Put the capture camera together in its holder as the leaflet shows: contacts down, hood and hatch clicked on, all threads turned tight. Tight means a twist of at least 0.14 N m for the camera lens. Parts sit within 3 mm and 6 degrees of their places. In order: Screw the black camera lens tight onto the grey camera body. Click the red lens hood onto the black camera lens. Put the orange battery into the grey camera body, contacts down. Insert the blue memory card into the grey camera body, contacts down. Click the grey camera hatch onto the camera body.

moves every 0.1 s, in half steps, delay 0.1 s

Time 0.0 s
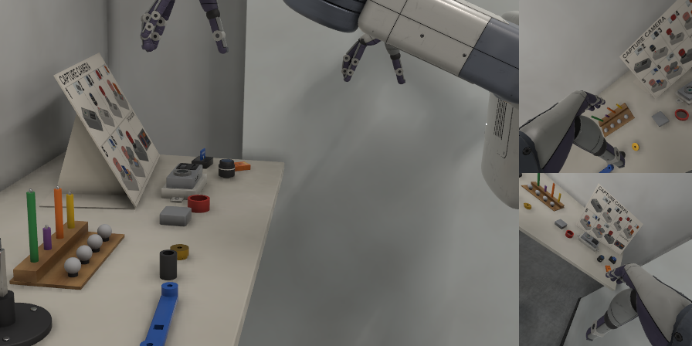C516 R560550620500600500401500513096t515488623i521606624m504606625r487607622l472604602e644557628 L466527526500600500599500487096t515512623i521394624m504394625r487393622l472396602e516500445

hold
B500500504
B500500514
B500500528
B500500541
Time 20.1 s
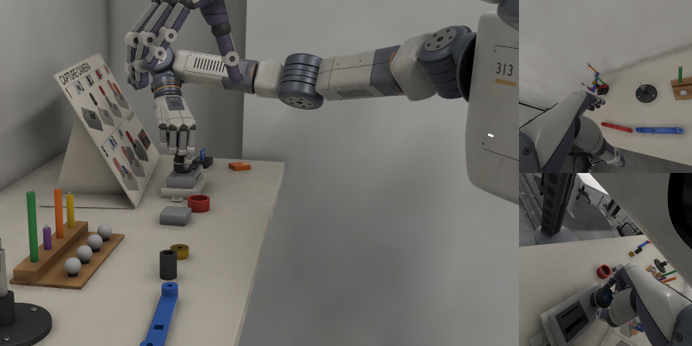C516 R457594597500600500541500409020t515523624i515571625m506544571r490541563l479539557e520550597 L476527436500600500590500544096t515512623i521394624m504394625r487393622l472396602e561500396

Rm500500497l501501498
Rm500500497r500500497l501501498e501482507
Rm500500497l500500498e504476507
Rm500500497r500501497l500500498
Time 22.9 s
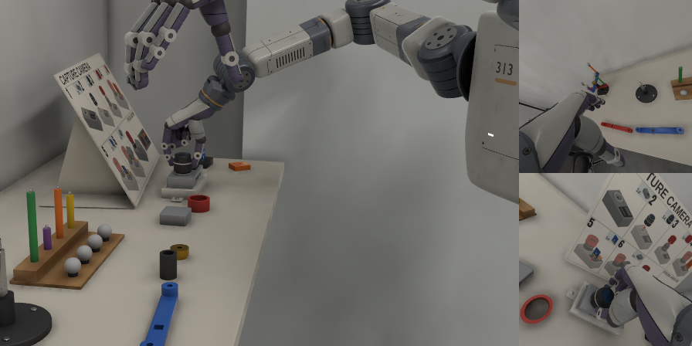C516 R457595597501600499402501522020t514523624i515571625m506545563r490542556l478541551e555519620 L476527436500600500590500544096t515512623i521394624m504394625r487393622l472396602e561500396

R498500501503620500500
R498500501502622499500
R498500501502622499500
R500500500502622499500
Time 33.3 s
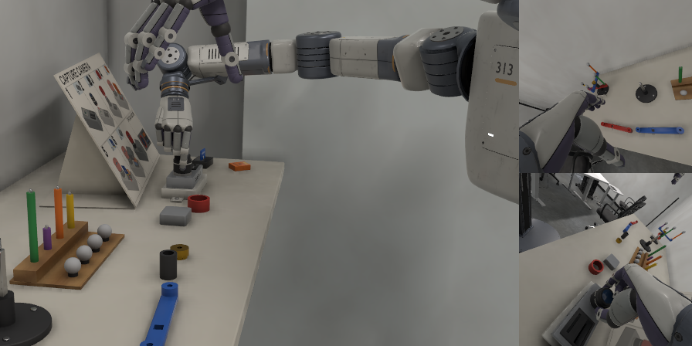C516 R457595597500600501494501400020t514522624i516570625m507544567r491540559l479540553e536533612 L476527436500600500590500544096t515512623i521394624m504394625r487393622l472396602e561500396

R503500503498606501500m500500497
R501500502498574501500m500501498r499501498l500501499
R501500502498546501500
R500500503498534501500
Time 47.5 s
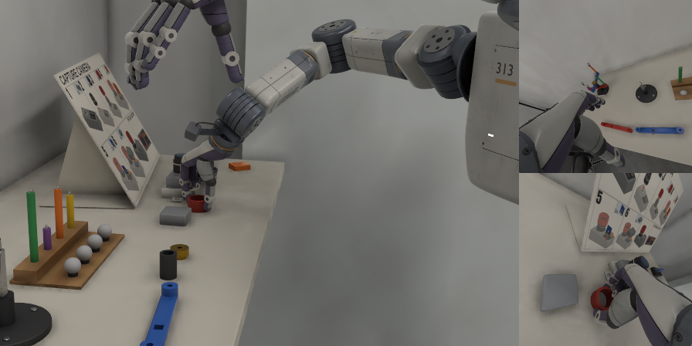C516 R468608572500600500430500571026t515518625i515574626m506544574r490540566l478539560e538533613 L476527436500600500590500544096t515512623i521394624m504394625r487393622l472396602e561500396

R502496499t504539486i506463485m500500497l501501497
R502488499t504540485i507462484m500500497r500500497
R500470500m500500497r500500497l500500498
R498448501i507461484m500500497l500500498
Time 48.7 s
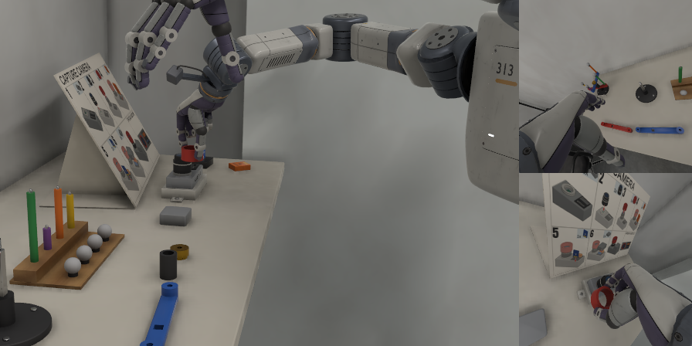C516 R462585585500600500446500584022t515521624i515572625m506544564r490541558l478541552e541528615 L476527436500600500590500544096t515512623i521394624m504394625r487393622l472396602e561500396

R475498554502528499500t503539485r500501499
R487502530502516499500
R494504511
R498502504
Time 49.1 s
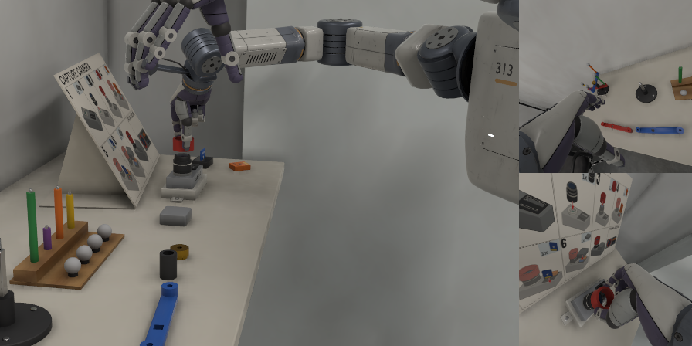C516 R457584597501600500465501594023t515521624i515572625m506545563r490542556l478542551e539531614 L476527436500600500590500544096t515512623i521394624m504394625r487393622l472396602e561500396

R498500501501500502500
R500500500
hold
hold
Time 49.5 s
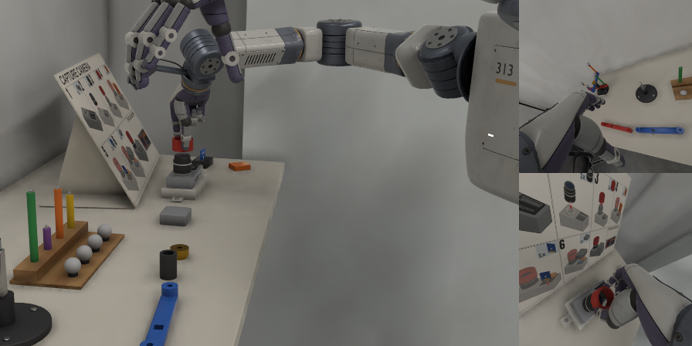C516 R457584597500600500466500594023t514521624i516572625m506545563r490542556l478542551e538531614 L476527436500600500590500544096t515512623i521394624m504394625r487393622l472396602e561500396

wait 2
R500502500
R500506500
R500510500
R500512500
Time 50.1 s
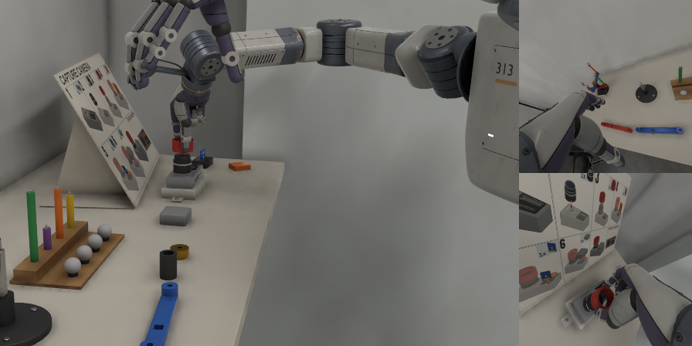C516 R457584597500600500466500594023t514521624i516572625m506545563r490542556l478542551e538531614 L476527436500600500590500544096t515512623i521394624m504394625r487393622l472396602e561500396

R500512500500502500500
R500512500
R500512500
R500512500
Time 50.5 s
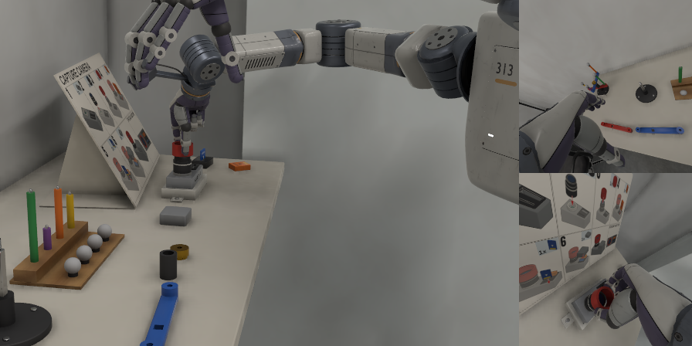C516 R457587597500600500466500594023t514521624i516572625m506545563r490542556l478542551e538531613 L476527436500600500590500544096t515512623i521394624m504394625r487393622l472396602e561500396

R502512499
R502512499
R500512500
R500512500
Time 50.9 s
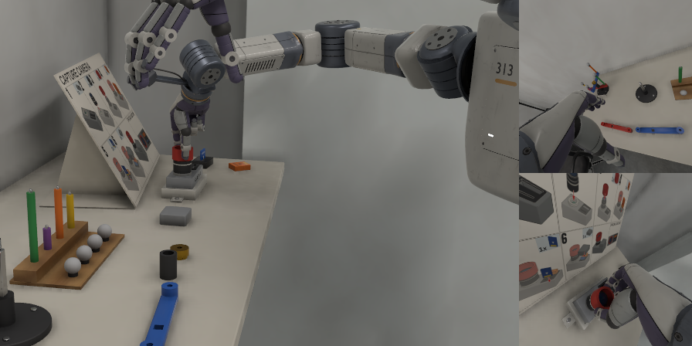C516 R457589597500600500466500594023t514521624i516572625m506545563r490542556l478542551e538531613 L476527436500600500590500544096t515512623i521394624m504394625r487393622l472396602e561500396

R500516500
R500520500t505539486r499501500
R500524500
R500530500
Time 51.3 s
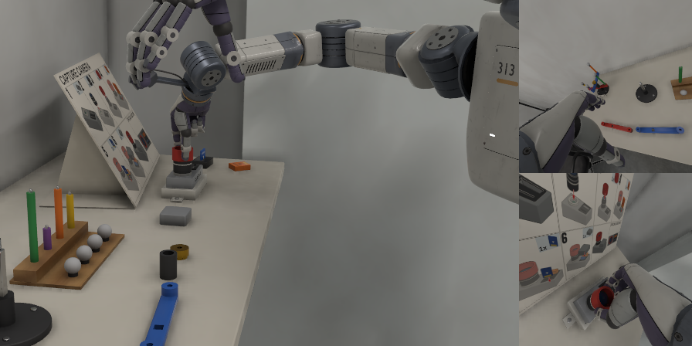C516 R457589597500600500467500594023t514521624i516573625m506545563r490542556l478542551e538531613 L476527435500600500590500544096t515512623i521394624m504394625r487393622l472396602e561500396

R498534501
R498536501
R498538501
R497504503500500497500
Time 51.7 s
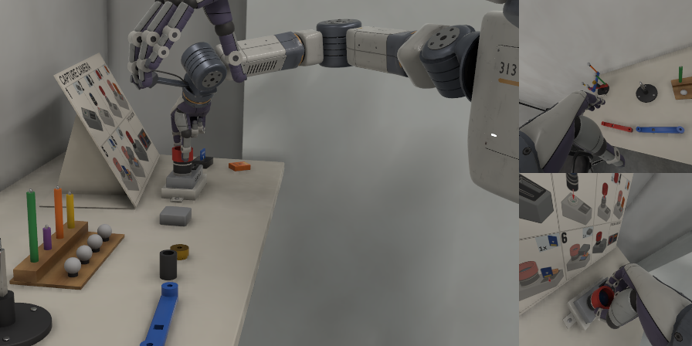C516 R457590597499600500467499594023t515521624i516573625m506545563r489543556l478542551e538532613 L477527435500600500590500544096t515512623i521394624m504394625r487393622l472396602e561500396

hold
hold
hold
R500508500500500500500
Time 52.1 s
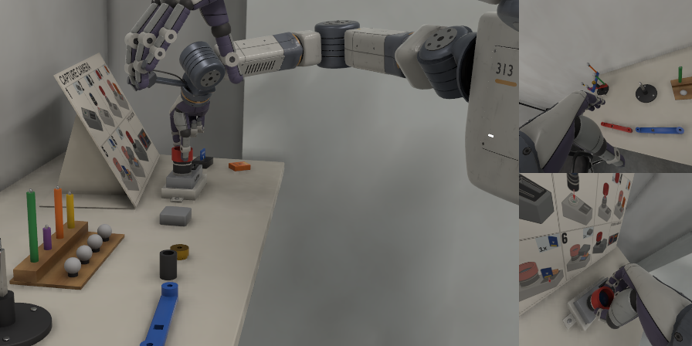C516 R457589597500600500467500594023t514521624i515572625m506545563r489543556l478542551e538532613 L476527436500600500590500544096t515512623i521394624m504394625r487393622l472396602e561500396

R498508501
R500506500t502521495i502479495
R502506499500500497500t500501500i500500501
R502504499t500498500i500502500
Rt500496500i500504500
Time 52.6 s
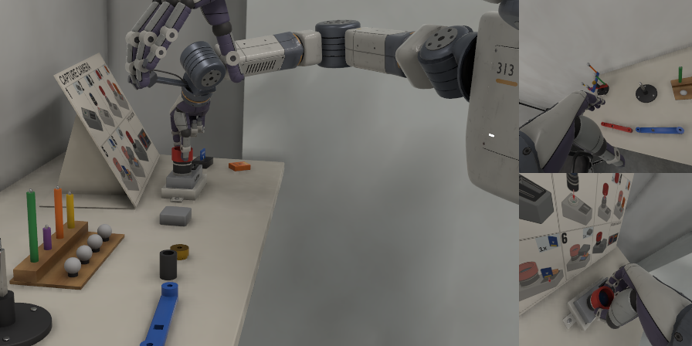C516 R457589597500600500466500594024t515520624i515574626m506545563r489543556l478542551e538532613 L476527436500600500590500544096t515512623i521394624m504394625r487393622l472396602e561500396

R500494500t500489499i500509499m500499503r500499502l500499501
R500478500t500489499i500511499m500500506r500500504l500500503
R504462507502498499500t501493500i500506500m500500506r500499504l500499504
R510458521503498495500t501499501i500501500m500500506r501497504l501497504
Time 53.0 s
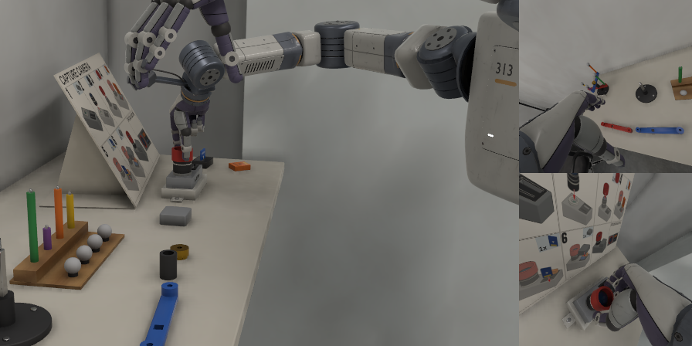C516 R457588597501600500467500594037t514511624i515583625m506544566r490542558l478541552e538532613 L476527436500600500590500544096t515512623i521394624m504394625r487393622l472396602e561500396

R520468544507496486500t501506500i500495500m500499506r501498506l501498506
R529486570509494479500t501519499i501483499m500499502r500499503l501499503
R538506589512492474500t500503500i500497500m500500503r500500504l501500503
R544520600513492470500t501517498i501484498m500500499r500501500l501500500
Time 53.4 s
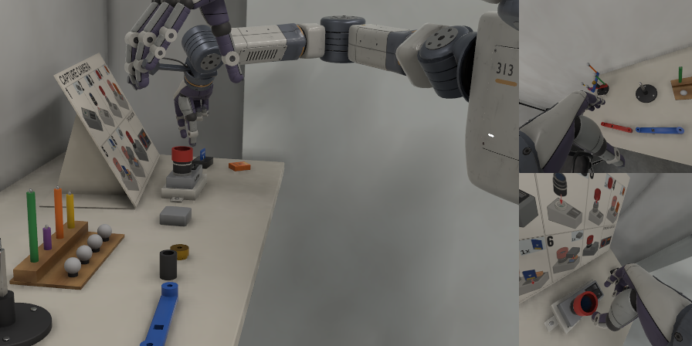C516 R461582604508600504464499593031t516515624i516579625m506543573r490540564l478539558e541528615 L476527436500600500590500544096t515512623i521394624m504394625r487393622l472396602e561500396

R547526603515492468500t499494500i499505500m500500502r500500502l500500501
R548528604515492468500t499495500m500500501
R547528603515492468500i499509501
R547528603515492468500
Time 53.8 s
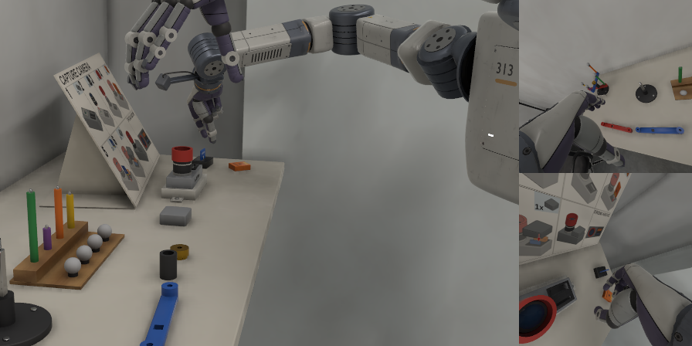C516 R470586624528595514459499591025t515519624i515575625m506543574r490540566l479539559e546523617 L476527436500600500590500544096t515512623i521394624m504394625r487393622l472396602e561500396

R544532600515492468500
R540538589513492473500
R532546570510494478500
R523550548507496486500
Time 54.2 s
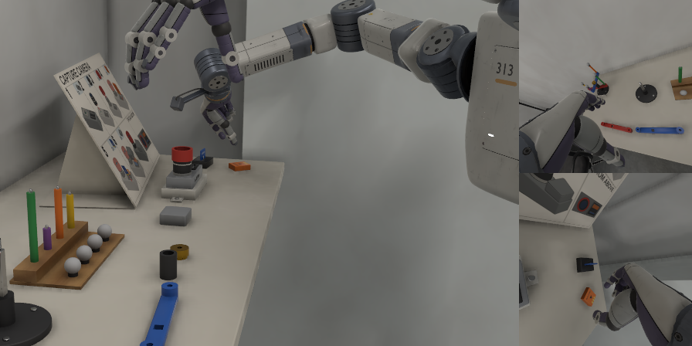C516 R480592644546585524454500589031t515515624i515579625m506543574r490540566l478539559e547521617 L476527436500600500590500544096t515512623i521394624m504394625r487393622l472396602e561500396

R511546525505496493500
R505532509503498497500
R501518502
R500508500
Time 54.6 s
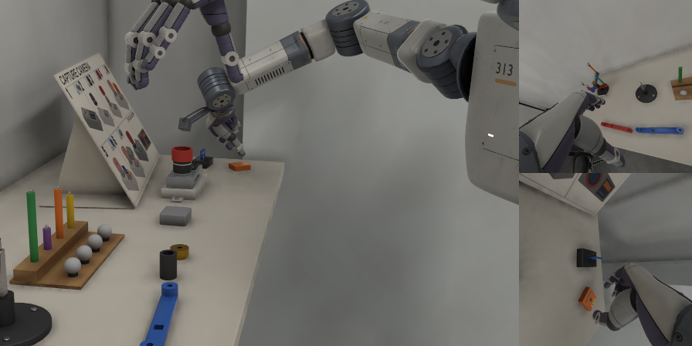C516 R483601651551581528451500587031t515515624i515579625m506543574r490540566l478539559e546523617 L476527436500600500590500544096t515512623i521394624m504394625r487393622l472396602e561500396

hold
hold
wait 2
R502506499
R502516499
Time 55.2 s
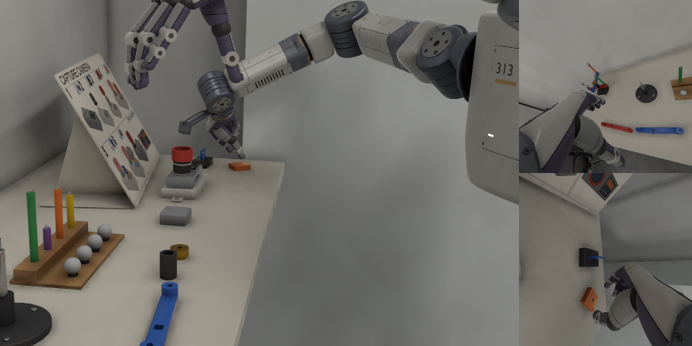C516 R483602651551581528452500587031t515515624i515579625m506543574r490540566l478539559e545524616 L476527436500600500590500544096t515512623i521394624m504394625r487393622l472396602e561500396

R502530499
R500538500t500506500i500495500
R500534500
R500526500i500495500
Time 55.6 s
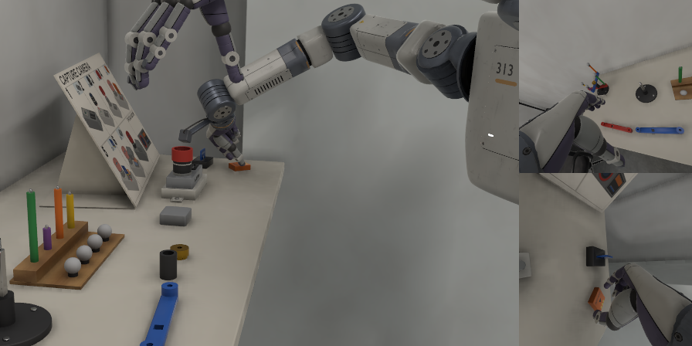C516 R484607651551581528452500588028t515517624i515577626m506543574r490540566l478539559e544526616 L476527436500600500590500544096t515512623i521394624m504394625r487393622l472396602e561500396

R500514500t500504500i500495500
R500508500i500494500
Rt500503500i500494500
Rt500503501i500494500
Rt501502500i501496499
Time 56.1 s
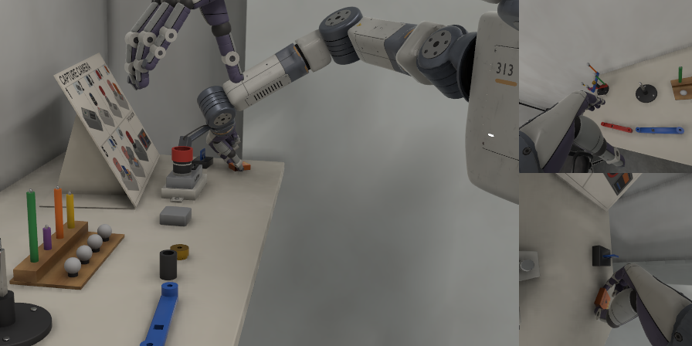C516 R483610651551581528452500588020t515522624i515571626m506543574r490540566l478539559e543527616 L476527436500600500590500544096t515512623i521394624m504394625r487393622l472396602e561500396

Rt501507499i501491498m500500498r500500498l501500499
Rt502513497i502486496m500500497r500500497l501500497
R500498500t502514496i502486496m500500497
R500490500498500501500t502515496i502485496m500500497r500500497
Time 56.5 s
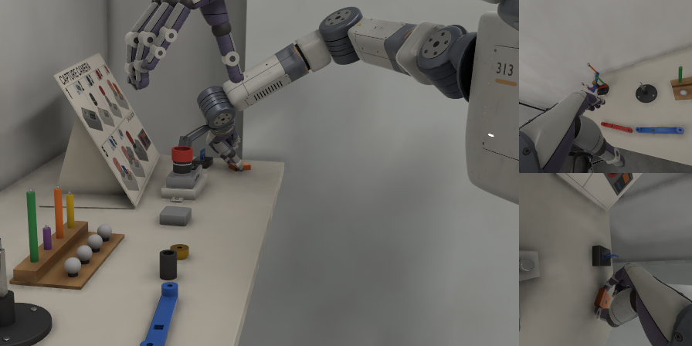C516 R483610651551581528452500587018t515523624i515569625m506543572r490540564l479539558e543527616 L476527436500600500590500544096t515512623i521394624m504394625r487393622l472396602e561500396

R499478498497500505500t501513497i501487497m500500497r500500497l501500497
R498466494492502515500t500508499i500492499m500500497
R498462486485502529500t500507499i500494499m500500497r500500497
R499466480478504545500i501493499m500500497l500501498e558440515
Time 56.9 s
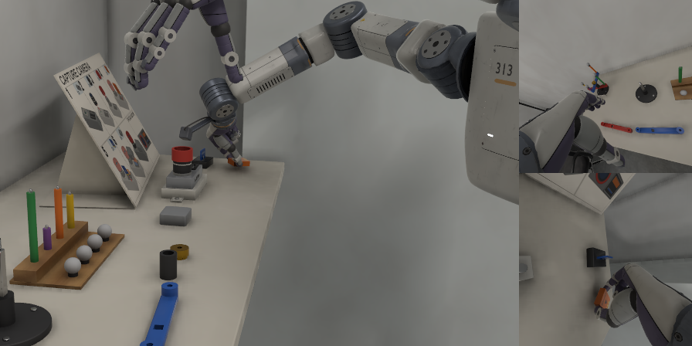C516 R483606650546585525452500588019t515523624i514569625m506544568r490540561l479539555e545524616 L475527436500600500590500544096t515512623i521394624m504394625r487393622l472396602e561500396

R497474476472504559500m500500497r500501498e573440516
R496484471467504569500t500508499i501492499m500501498
R497490469464504571500t501509498i502490498m500501498r500501499l500501499
R497494469464504571500t501511498i502489498m500501498r499501498l500501499
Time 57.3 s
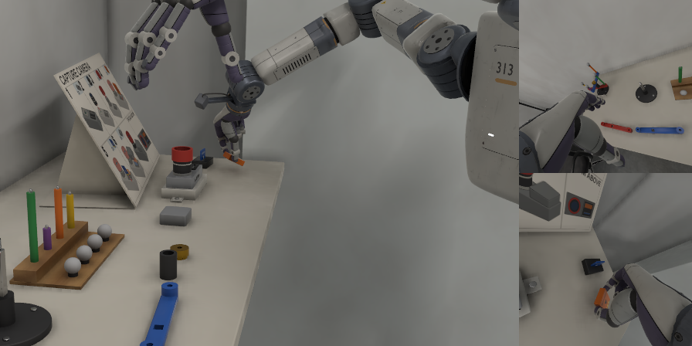C516 R480602643503600504455497589019t515523624i515569626m506544565r491541559l479540553e562511620 L476527436500600500590500544096t515512623i521394624m504394625r487393622l472396602e561500396

R497494469464504571500t501512498i502487497
R495496467465504573500t501514497i502486496l500501499
R497498469465504570500t501515497i502485496m500500499r500501499
R496502471467504560500t501514497i502487497
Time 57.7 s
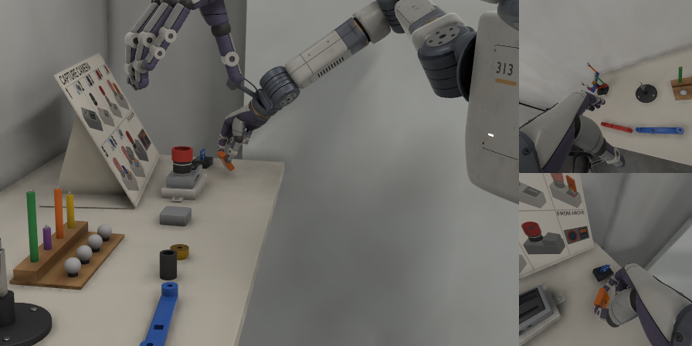C516 R478600637462591486458497591019t515523624i515569626m506545563r490541557l478542552e573510621 L476527436500600500590500544096t515512623i521394624m504394625r487393622l472396602e561500396

R496502474472504553500t501513497r500501499l500500499
R494504478475504548500t501509498i501492498r500501499
R494508478479502542500t500507499i500494499m500500501r500501500
R494508484487502530500l500500501
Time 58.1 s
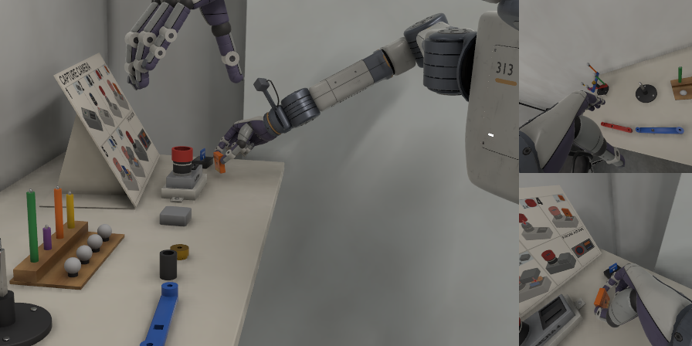C516 R476600632433568472461499592019t515523624i516569626m506545563r490542556l478542551e590529623 L476527436500600500590500544096t515512623i521394624m504394625r487393622l472396602e561500396

R496508490492502518500m500500502r500500501
Ri501492498
hold
hold
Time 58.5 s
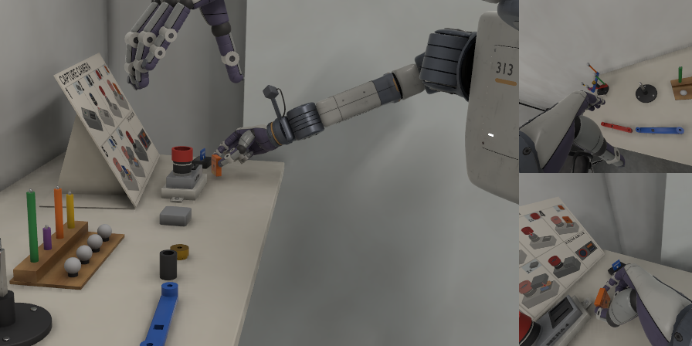C516 R475601630425559469462500593019t514523624i515569626m506545565r490543557l478542552e597543621 L476527436500600500590500544096t515512623i521394624m504394625r487393622l472396602e561500396

hold
hold
R498502501
R498508501
R500512500
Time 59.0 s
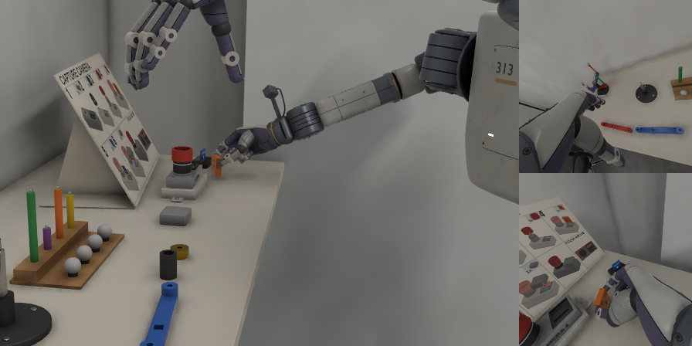C516 R475602630425559469462500593019t514522625i515569625m506545565r490543557l478542552e597543621 L476527436500600500590500544096t515512623i521394624m504394625r487393622l472396602e561500396

R500514500
R500512500
R500508500t501506499i500495499r500500501l501499501
Rt500502500i500498500r500500501l500500501
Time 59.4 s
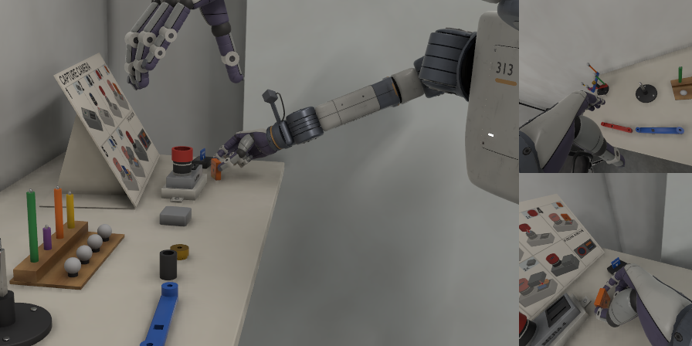C516 R475604630425559469462500593019t514522625i515569625m506545565r490543557l478542552e597545621 L476527436500600500590500544096t515512623i521394624m504394625r487393622l472396602e561500396

Rt500499500i500501500r500500499l500501500
R500498500t500497500i501503500r500500499l500501499
R500496500t500495500i500505500
R500490500t500491500i500510500m500499504r500499504l501498503
R500482500t500494500i500507500m500499507l500499503
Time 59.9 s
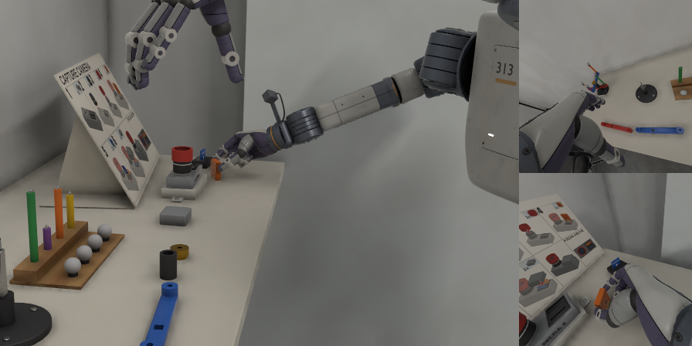C516 R475604630425559469462500593024t515520625i515572626m506545565r490542557l478542552e597545621 L476527436500600500590500544096t515512623i521394624m504394625r487393622l472396602e561500396

R500470500m500499507l501498505
R500464500m500500505r500500502l500500503
R499464498m500500503r500500502
R499472498r500500502l500500502
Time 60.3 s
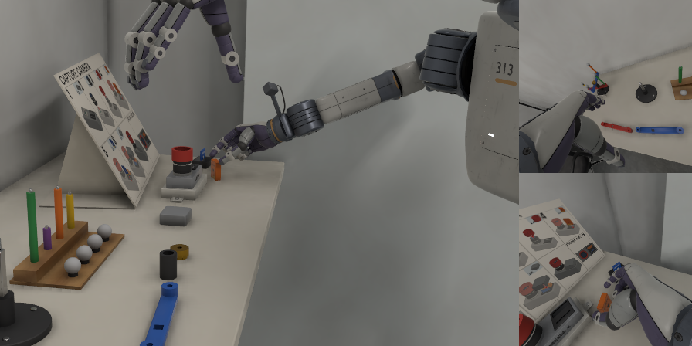C516 R475599630425559469462500593033t514514625i515579626m506543572r490542561l478540556e597541622 L476527436500600500590500544096t515512623i521394624m504394625r487393622l472396602e561500396

R500484500r500500502
Rr500500502
hold
Rr500499502l500499501
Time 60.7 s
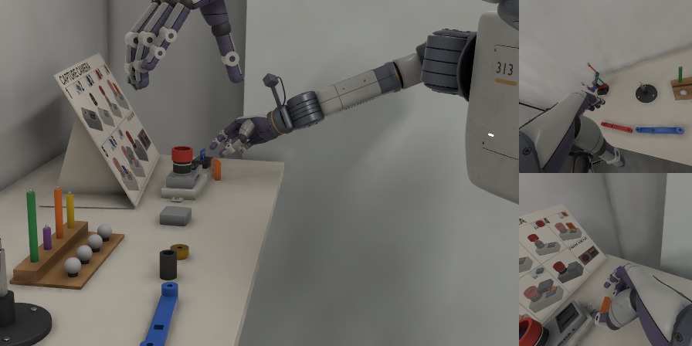C516 R475595630425559469462500593033t514514625i515579626m506543574r490541564l478540558e597538622 L476527436500600500590500544096t515512623i521394624m504394625r487393622l472396602e561500396

hold
Ri500501500m500500501
Rt500494501i502508501m499501512
Rt500485501i505515501m498509532l501500500
Rt501478499i505523499m499537547
Rt501480497i506516498m500560538
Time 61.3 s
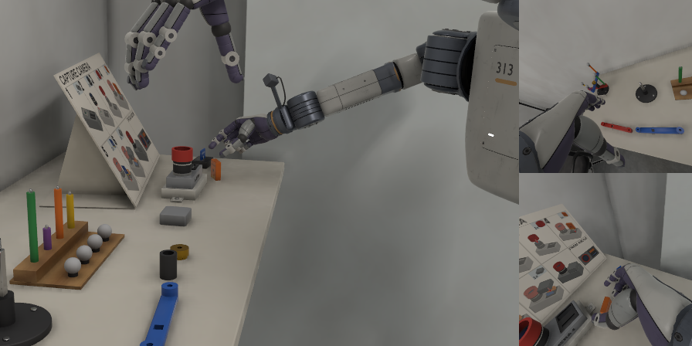C516 R475595630425559469462500593043t514507626i517587627m506544587r490540566l478539559e597538622 L476527436500600500590500544096t515512623i521394624m504394625r487393622l472396602e561500396

Ri505511497m502547519
Rm502529503
Rm501512500
hold
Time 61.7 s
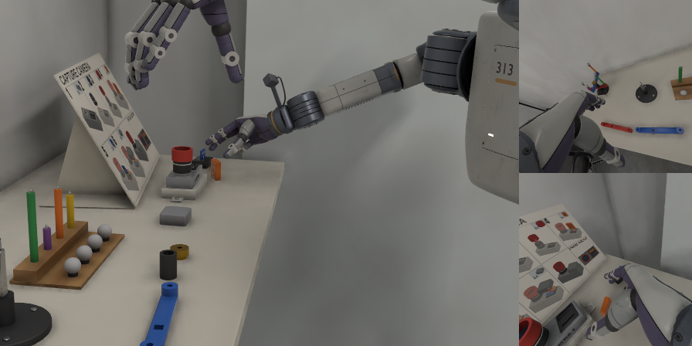C516 R475595630425559469462500593096t515488623i523601626m506599626r490540566l479539559e597538622 L476527436500600500590500544096t515512623i521394624m504394625r487393622l472396602e561500396

hold
hold
Rm500500499
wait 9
R500498500504494499500
R498498501510484496500t500511502i500497500m500493500
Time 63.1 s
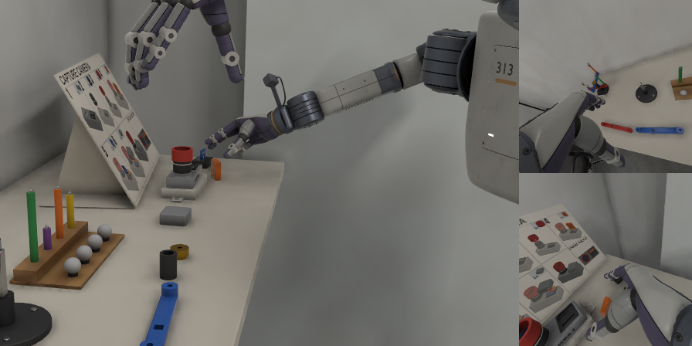C516 R475595630425559469462500593096t515488623i524602626m506606625r490540566l479539559e597538622 L476527436500600500590500544096t515512623i521394624m504394625r487393622l472396602e561500396

R496496501519470491500t500518502i500491500m500487500
R496496501528458489500t500517501m500487500
R493494501535446485500t500512500m500487500
R493492501539440484500t500512500i500494499m500488501
